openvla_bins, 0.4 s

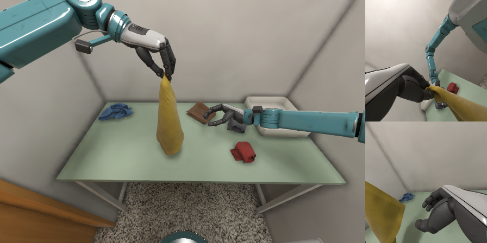R 111 -8 556, -89 44 14, -24 -69 68, 34, tips 15 22 124, 21 71 126, 4 72 125. L -45 -132 374, 36 60 71, -92 9 39, 0, tips 16 -39 125, 21 -53 126, 4 -48 126. Base. Head -5 46. Camera 1368, 0 -69 -72

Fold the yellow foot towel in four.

128 128 128 128 128 128 92 128 128 128 128 128 128 128 128 128 130 130 125 128 151 151 0 128 128 128 128 128 128 128 128 128 128 128 128 128 128
